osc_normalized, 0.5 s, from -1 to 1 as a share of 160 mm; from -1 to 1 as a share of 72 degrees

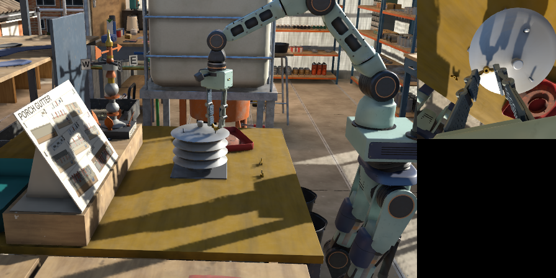R 585 18 1076, 0 0 -100, 86 -51 0, 33. Base. Camera 556 1664 1548, 3 -95 -31, -100 -4 1

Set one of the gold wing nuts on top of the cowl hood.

[0.001, 0.000, -0.035, 0.000, 0.000, 0.000, 0.68, 0.000, 0.000, 0.000]
